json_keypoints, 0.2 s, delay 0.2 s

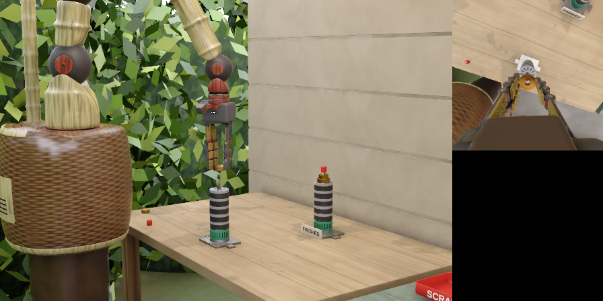R 382 -274 247, 0 0 -100, 36 -93 -1, 37. Base. Camera -653 -1913 581, 54 83 -15, 84 -54 -1
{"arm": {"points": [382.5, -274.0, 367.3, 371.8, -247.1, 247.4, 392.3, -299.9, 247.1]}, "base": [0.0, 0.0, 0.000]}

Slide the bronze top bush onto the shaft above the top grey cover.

{"arm": {"points": [381.4, -273.3, 361.6, 371.0, -247.7, 241.8, 390.5, -297.9, 241.5]}}
